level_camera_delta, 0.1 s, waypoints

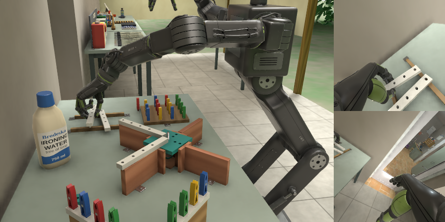R -17 82 1538, 0 100 0, -100 0 -8, 96, tips 15 -12 123, 21 106 124, 4 106 125, -13 107 122, -28 104 102. L -270 411 983, -1 100 1, 99 1 13, 15, tips 15 -31 124, 24 -61 125, 6 -61 125, -9 -40 61, -21 -39 55. Base. Camera 464, 0 38 93, 100 0 0

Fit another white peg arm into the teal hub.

R500500500500500500500t500500500 L566454466500517500486t501487496i499508497m500506498r500499497l500500498 B500500500
